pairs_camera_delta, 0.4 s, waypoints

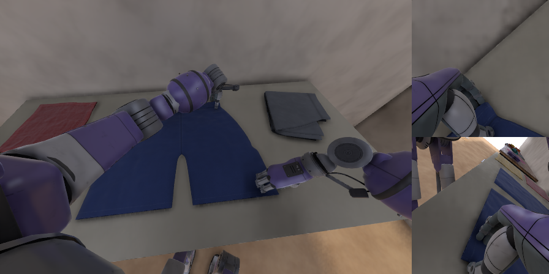R 217 167 453, -1 58 82, -99 8 -6, 41, tips 15 20 124, 21 75 125, 4 75 125, -12 75 122. L 54 -174 697, 0 59 81, -8 81 -59, 41, tips 15 -17 124, 21 -73 126, 4 -74 125, -12 -75 122. Base. Head 20 54. Camera 1261, 0 -58 -81

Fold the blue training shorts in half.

R: position x=-2 y=+1 z=+2 rotation rx=-0.1 ry=+0.4 rz=-0.3 grip=-11 thumb thumb_x=+0 thumb_y=+6 thumb_z=+0 index index_x=+0 index_y=-5 index_z=+0 middle middle_x=+0 middle_y=-5 middle_z=+0 ring ring_x=+0 ring_y=-8 ring_z=+0 | L: position x=-1 y=+3 z=+0 rotation rx=+0.2 ry=+0.0 rz=+0.1 grip=-14 thumb thumb_x=+0 thumb_y=-6 thumb_z=+0 index index_x=+0 index_y=+10 index_z=+0 middle middle_x=+0 middle_y=+8 middle_z=+0 ring ring_x=+0 ring_y=+8 ring_z=+0 | base forward=+0 left=+0 turn_left=+0.0 | head pan=-0.1 tilt=+0.0
